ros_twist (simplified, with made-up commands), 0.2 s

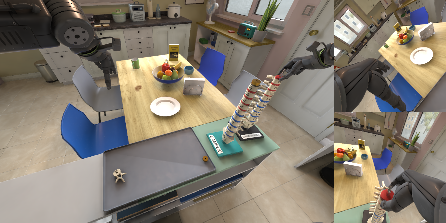R 578 -569 378, 21 36 -91, 86 -51 0, 23, tips 13 15 105, 12 63 105, 5 37 58, -8 35 51, -18 33 46. L 556 119 435, 0 0 -100, -100 0 0, 81, tips 13 10 103, 18 -89 104, 3 -90 105, -11 -90 102, -24 -88 86. Base. Head -8 44. Camera 135 -13 664, 71 -10 -70, -14 -99 0

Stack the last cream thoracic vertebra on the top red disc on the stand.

right_twist: {linear: {x: -0.002, y: -0.001, z: 0.007}, angular: {x: 0.00, y: 0.00, z: 0.00}}
right_gripper: {position: 0.024}
right_thumb: {thumb_x: -0.001, thumb_y: 0.000, thumb_z: 0.000}
right_index: {index_x: 0.000, index_y: 0.007, index_z: 0.000}
right_middle: {middle_x: 0.000, middle_y: 0.000, middle_z: 0.012}
right_ring: {ring_x: 0.000, ring_y: 0.000, ring_z: 0.000}
right_little: {little_x: 0.000, little_y: -0.005, little_z: 0.005}
left_twist: {linear: {x: 0.000, y: 0.000, z: 0.000}, angular: {x: 0.00, y: 0.00, z: 0.00}}
left_gripper: {position: 0.081}
left_thumb: {thumb_x: 0.000, thumb_y: 0.000, thumb_z: 0.000}
left_index: {index_x: 0.000, index_y: 0.000, index_z: 0.000}
left_middle: {middle_x: 0.000, middle_y: 0.000, middle_z: 0.000}
left_ring: {ring_x: 0.000, ring_y: 0.000, ring_z: 0.000}
left_little: {little_x: 0.000, little_y: 0.000, little_z: 0.000}
cmd_vel: {linear: {x: 0.000, y: 0.000}, angular: {z: 0.00}}
head: {pan: 0.00, tilt: 0.00}
